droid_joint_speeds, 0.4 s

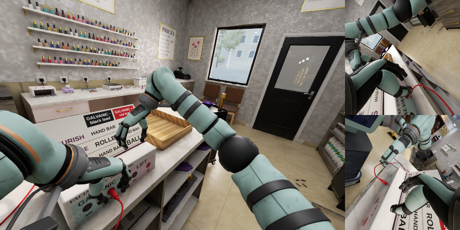R joints 105 39 -43 60 155 -126 -13, 584 -67 1050, 3 0 -100, -34 94 -1, 43, tips 12 11 105, 21 67 105, 5 68 105. L joints 106 55 -57 122 104 -79 59, 456 -12 1012, 11 -6 -99, -52 85 -11, 24, tips 13 -21 105, 20 -58 105, 6 -58 105. Torso joints 137. Base. Camera 234 -34 1281, 86 -37 -36, -36 -93 10

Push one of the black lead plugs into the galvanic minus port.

[-0.03, 0.04, 0.08, 0.20, -0.13, 0.14, -0.01, 0.46, 0.000, 0.000, 0.000, 0.000, 0.000, 0.000, 0.000, 0.000, 0.000, -0.12, 0.64, 0.30, 0.58, -0.15, 0.15, 0.19, 0.70, 0.000, 0.000, 0.000, 0.000, 0.000, 0.000, 0.000, 0.000, 0.000, 0.000, 0.000, 0.000, 0.000]
